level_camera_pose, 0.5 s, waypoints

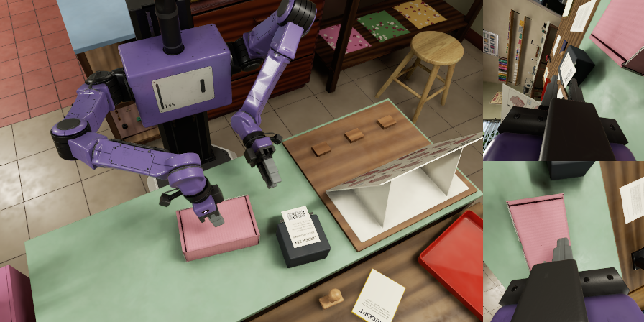R -68 882 429, 31 94 -13, 25 -22 -94, 0. L 88 902 563, 38 25 -89, -29 95 14, 24. Base. Camera 1031, 0 82 58, 100 1 0
R483721357531594487525478406000 L522725391538525411471595514024 B500500500

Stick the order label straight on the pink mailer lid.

R482719359528596496525489404000 L528725386533516407496599515024
